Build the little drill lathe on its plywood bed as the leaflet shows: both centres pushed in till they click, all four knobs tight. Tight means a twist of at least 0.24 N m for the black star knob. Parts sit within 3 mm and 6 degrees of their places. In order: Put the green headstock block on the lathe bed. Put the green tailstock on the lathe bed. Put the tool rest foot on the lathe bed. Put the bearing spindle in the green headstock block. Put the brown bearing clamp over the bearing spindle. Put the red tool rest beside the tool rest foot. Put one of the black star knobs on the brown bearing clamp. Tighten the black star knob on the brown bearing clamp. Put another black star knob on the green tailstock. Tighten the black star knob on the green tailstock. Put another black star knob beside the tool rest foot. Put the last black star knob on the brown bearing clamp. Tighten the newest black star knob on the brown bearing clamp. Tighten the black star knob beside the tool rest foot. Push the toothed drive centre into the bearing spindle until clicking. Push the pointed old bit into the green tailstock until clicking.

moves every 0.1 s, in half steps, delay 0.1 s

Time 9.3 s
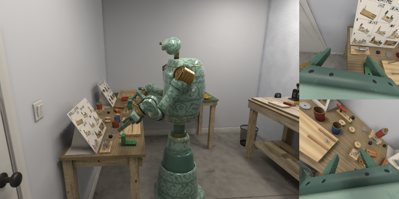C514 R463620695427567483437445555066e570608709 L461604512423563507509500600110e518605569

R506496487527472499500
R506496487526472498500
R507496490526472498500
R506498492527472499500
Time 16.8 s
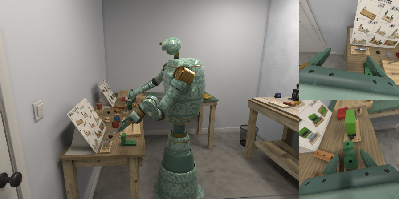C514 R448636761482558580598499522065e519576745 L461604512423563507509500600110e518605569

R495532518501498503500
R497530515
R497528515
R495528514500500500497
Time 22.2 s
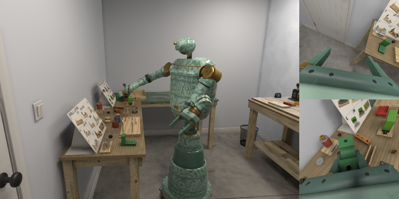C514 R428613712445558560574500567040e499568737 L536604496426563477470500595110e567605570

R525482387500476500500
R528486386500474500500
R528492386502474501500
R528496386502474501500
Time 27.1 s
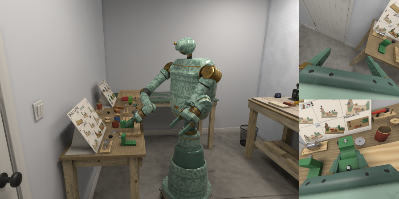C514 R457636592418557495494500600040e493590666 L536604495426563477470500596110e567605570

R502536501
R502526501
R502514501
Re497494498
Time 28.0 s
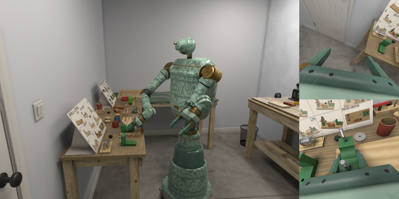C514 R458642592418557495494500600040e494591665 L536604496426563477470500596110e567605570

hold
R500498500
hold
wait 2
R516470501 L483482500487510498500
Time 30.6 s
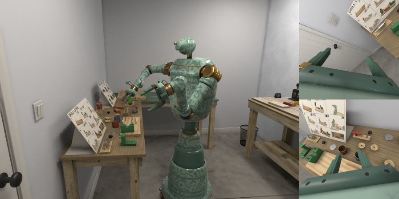C514 R442605664439563452438500579051e508541751 L494565505412543479536588531110e563598555

R494496520500496500500 L467472521467518499500
L467474521467518499500
L469476525466518497500
L469476528466518497500
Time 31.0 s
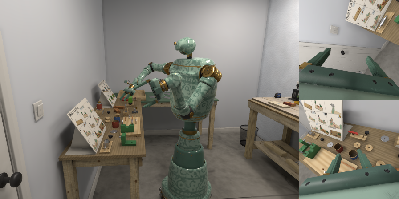C514 R441605669441564450435500576051e509539752 L486560509410540481540591503110e562597552

L471476529465518498500
L471478529465518498500
L472480527466518497500
L471482529466518497500
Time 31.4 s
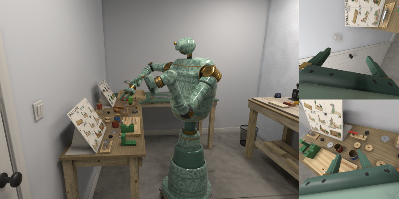C514 R441605669441564450435500576051e509539752 L480555516409538482541587474110e561595549

L473484530465518498500
L473486530465516498500
L475486529466516497500
L474488531465516495500
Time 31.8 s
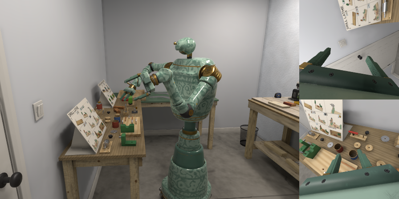C514 R441605669441564450435500576051e509539752 L473552522408536484538576447110e561592547

L476490532463516497500
L477492530465516498500
L477492530466516497500
L477494530466516497500
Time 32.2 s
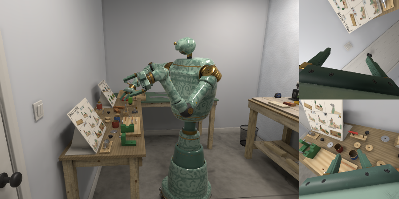C514 R441605669441564450435500576051e509539752 L468550528407534485533558425110e560590544

L479496532463516497500
L482498531463516497500
L482500531466516497500
L480502530466516497500
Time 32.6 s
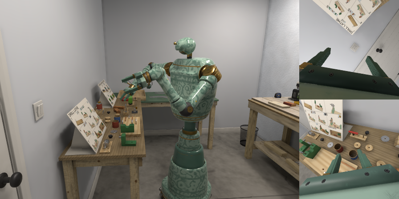C514 R441605669441564450435500576051e509539752 L463549535406533487524534409110e560588542

L480504530465516498500
L483504529463516497500
L484506530463516497500
L485508529465516495500
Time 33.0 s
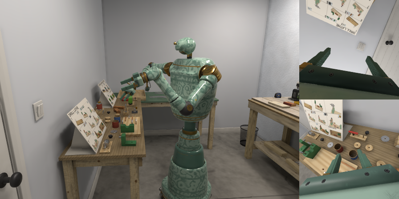C514 R441605669441564450435500576051e509539752 L459550542406532489514508401110e559586540

L485510529466514497500
L484510528465514498500
L485512529465516498500
L488514525465516495500
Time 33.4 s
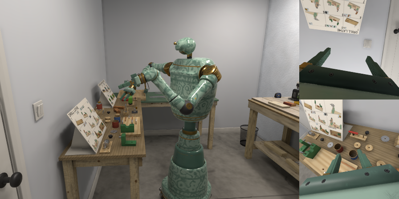C514 R441605669441564450435500576051e509539752 L455553548406532491503481402110e559584538

L489516524465514495500
L489516524463514497500
L489520524463516497500
L489520524466516497500
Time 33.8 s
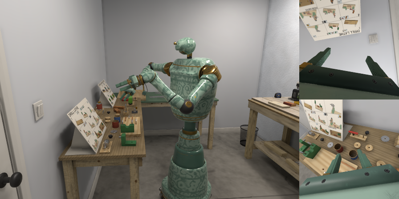C514 R441605669441564450435500576051e509539752 L452556553406532492492455411110e559582536

L490520522466516497500
L493522522463514497500
L494526520463514497500
L494526520465516495500
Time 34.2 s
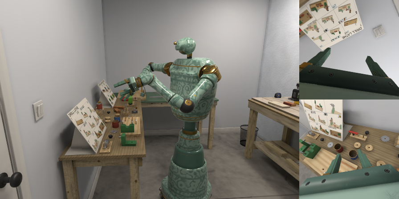C514 R441605669441564450435500576051e509539752 L450561558406533494482434428110e559580534

L493526517466516497500
L494528516466516497500
L495528514466514497500
L499516509479508498500
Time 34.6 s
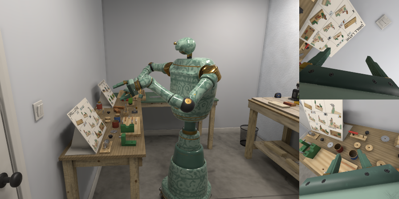C514 R441605669441564450435500576051e509539752 L449567561406534496472418450110e559578533

L501504503493504500500
hold
hold
hold
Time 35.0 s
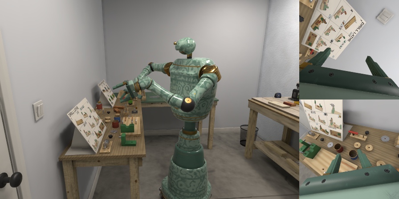C514 R441605669441564450435500576051e509539752 L448569562406534496471415456110e559578532

hold
L502498501
hold
L503498499
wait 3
L498512506485506497500
L498526511471512497500
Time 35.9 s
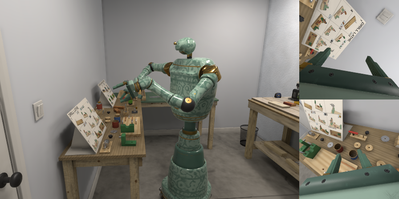C514 R441605669441564450435500576051e509539752 L449569562406534496471415457110e559578532

L498534511465516495500
L499534512465516495500
L501534510465516495500
L500536507465516498500
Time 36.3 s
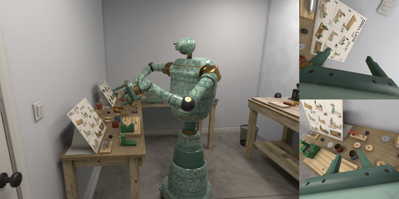C514 R441605669441564450435500576051e509539752 L448576565407536498464408484110e559576530

L502536504466516497500
L504538505465516495500
L503538502465516495500
L504538501465518495500
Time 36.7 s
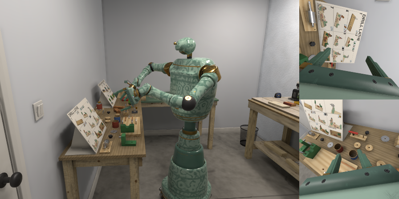C514 R441605669441564450435500576051e509539752 L448584566408538499462409513110e560575528

L506538499465518495500
L507540497466518497464
L507540497467516495500
L509540497466516494500
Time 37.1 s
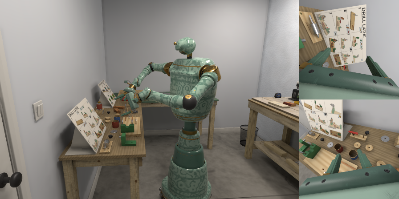C514 R441605669441564450435500576051e509539752 L449593565409541500463417541092e561573527

L511540495466518494500
L511542491466518497500
L512542489467518495500
L514544490466518494500
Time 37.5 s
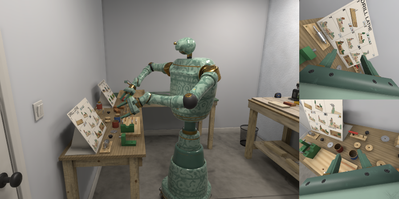C514 R441605669441564450435500576051e509539752 L451602564410544501467432566074e562571525

L513542487466520494500
L514542486467520495500
L517542482467520495500
L520542482468518493500
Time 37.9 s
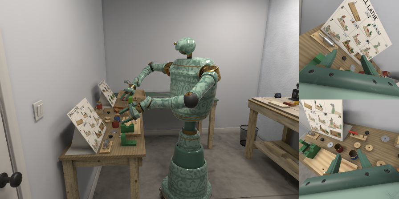C514 R441605669441564450435500576051e509539752 L454611561412548501476453585074e562569523

L520542482468518493500
L520544482467520492500
L520544477466520494500
L520542477467520495500
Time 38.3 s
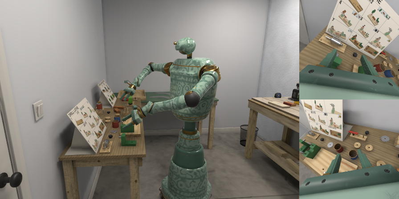C514 R441605669441564450435500576051e509539752 L458621557415553501487476596074e563567521

L522544478468520493500
L521540480470518492500
L513524487482512495500
hold
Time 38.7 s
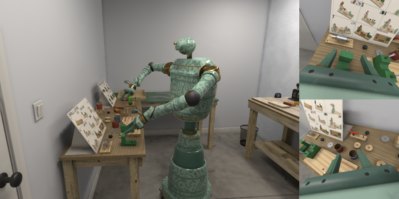C514 R441605669441564450435500576051e509539752 L462630552418557500500499600074e563565520

L500500500
L499498502500500500500
L499500502500500500497
L492510502
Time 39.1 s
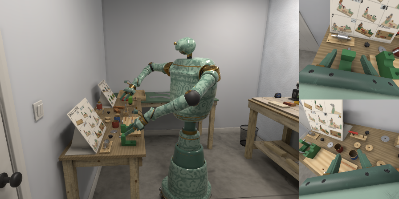C514 R441605669441564450435500576051e509539752 L462630552418557501501500600073e563565521

L483522503500502500500
L482528502
L483528500
L486526500
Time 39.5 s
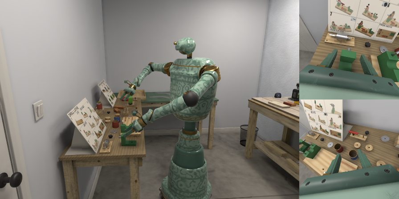C514 R441605669441564450435500576051e509539752 L458635553418557501502500600071e560569525

L487526501500500500497
L488528499
L488526499
L493514500
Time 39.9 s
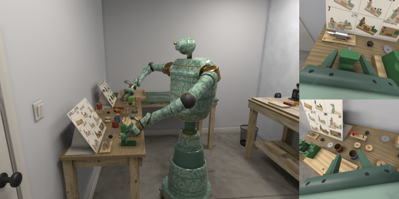C514 R441605669441564450435500576051e509539752 L455641553418557501502500600068e558573529

L499504502
hold
L501498498500500500460
L501500498500500500460
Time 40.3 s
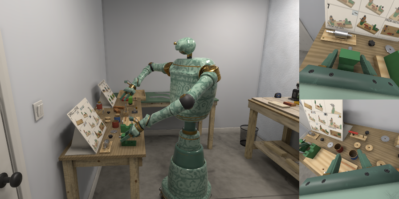C514 R441605669441564450435500576051e509539752 L454642553418557502502500600059e558573530

L501500498500500500460
L501500498500500500490
L501500498499500502490
L500500500497500501490
hold
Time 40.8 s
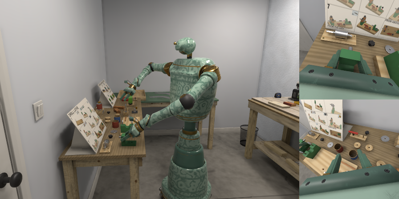C514 R441605669441564450435500576051e509539752 L454642553418557502502500600049e558573530

L500500500500500500500
hold
hold
hold
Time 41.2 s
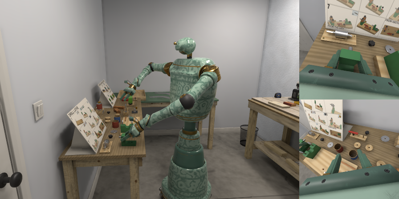C514 R441605669441564450435500576051e509539752 L454642553418557501502500600049e558573530

hold
L500476500
L505454496500498500500
L526448479500488500500
L551454457500476500500
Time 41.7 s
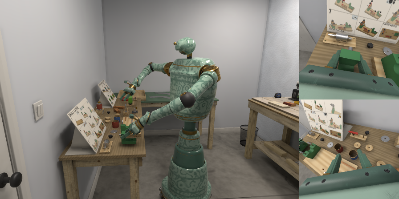C514 R441605669441564450435500576051e509539752 L457635551418557498498500600049e560568525

R502498501 L569460438500468500500
L580468428501464498500
L584474426501462498500
L585474424501460498500
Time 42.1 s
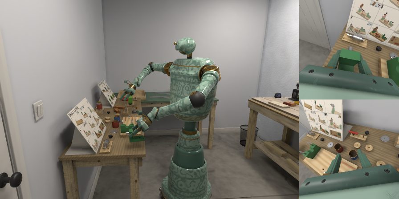C514 R441605669441564450435500576051e509539752 L473628536422558478473500596049e573566515

L586474426499460497500e560490468
L586474426499460497500e558488471
L587472424498460499500e558488474
L589472425498460499500
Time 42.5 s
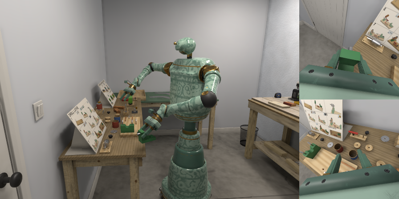C514 R441605669441564450435500576051e509539752 L492622520432559457447500585049e586564508

L589472425501458498500
L589474425501458498500
L591474426499460497500
L585476432498462499500
